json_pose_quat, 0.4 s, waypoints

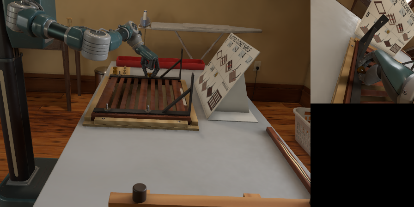R 573 10 60, 0 0 -100, 96 -26 0, 15, tips 10 32 123, 26 60 125, 6 64 125, -10 41 58, -22 41 52. Base. Camera 581 -1366 464, 2 93 -38, 100 0 5
{"arm": {"position": [0.573, 0.010, 0.060], "rotation": [0.000, -0.795, -0.606, 0.000], "gripper": 0.015, "thumb": [0.010, 0.032, 0.123], "index": [0.026, 0.060, 0.125], "middle": [0.006, 0.064, 0.125], "ring": [-0.010, 0.041, 0.058], "little": [-0.022, 0.041, 0.052]}, "base": [0.000, 0.000, 0.000]}

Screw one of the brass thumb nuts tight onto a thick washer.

{"arm": {"rotation": [-0.001, -0.946, -0.325, 0.002], "gripper": 0.001, "thumb": [0.022, 0.054, 0.115], "index": [0.022, 0.050, 0.121], "middle": [0.005, 0.050, 0.119], "ring": [-0.010, 0.042, 0.056], "little": [-0.022, 0.042, 0.051]}, "base": [0.000, 0.000, -0.001]}
